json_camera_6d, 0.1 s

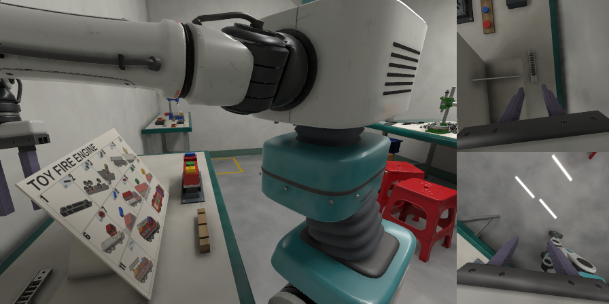R 250 -132 920, 1 95 30, 75 19 -63, 77. L -419 109 431, 13 98 14, -97 16 -20, 46. Base. Camera 395, -1 -95 -30
{"right": {"position": [0.250, -0.132, 0.920], "rotation": [0.656, -0.234, 0.718, 0.755, 0.189, -0.628], "gripper": 0.077}, "left": {"position": [-0.419, 0.109, 0.431], "rotation": [0.216, 0.114, -0.970, -0.968, 0.156, -0.197], "gripper": 0.046}, "base": [0.000, 0.000, 0.000]}

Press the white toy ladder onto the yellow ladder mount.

{"right": {"position": [0.250, -0.132, 0.920], "rotation": [0.656, -0.234, 0.718, 0.755, 0.188, -0.628], "gripper": 0.077}, "left": {"position": [-0.419, 0.164, 0.441], "rotation": [0.219, 0.100, -0.971, -0.969, 0.136, -0.205], "gripper": 0.046}, "base": [0.000, 0.000, 0.000]}
